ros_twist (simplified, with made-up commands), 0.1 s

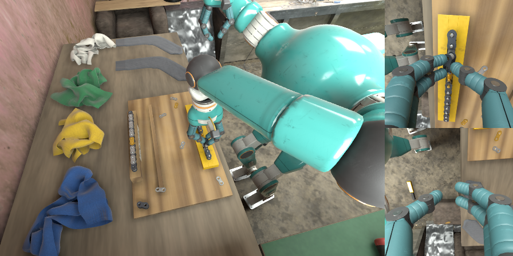R 289 -231 229, 0 0 -100, 99 -17 0, 18, tips 0 -18 145, 12 17 146, -12 17 147. L 437 44 71, -7 3 -100, 99 -15 -8, 4, tips 0 11 144, 12 -10 146, -12 -10 146. Base. Camera 601 334 550, -23 -57 -79, -93 38 1

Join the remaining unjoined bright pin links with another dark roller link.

right_twist: {linear: {x: 0.000, y: 0.000, z: 0.000}, angular: {x: 0.00, y: 0.00, z: 0.00}}
right_gripper: {position: 0.018}
right_thumb: {thumb_x: 0.000, thumb_y: 0.000, thumb_z: 0.000}
right_index: {index_x: 0.000, index_y: 0.000, index_z: 0.000}
right_middle: {middle_x: 0.000, middle_y: 0.000, middle_z: 0.000}
left_twist: {linear: {x: 0.004, y: -0.012, z: -0.008}, angular: {x: 0.21, y: 0.25, z: 0.35}}
left_gripper: {position: 0.000}
left_thumb: {thumb_x: 0.000, thumb_y: 0.000, thumb_z: 0.000}
left_index: {index_x: 0.000, index_y: 0.013, index_z: -0.007}
left_middle: {middle_x: 0.000, middle_y: 0.020, middle_z: -0.005}
cmd_vel: {linear: {x: 0.000, y: 0.000}, angular: {z: 0.00}}
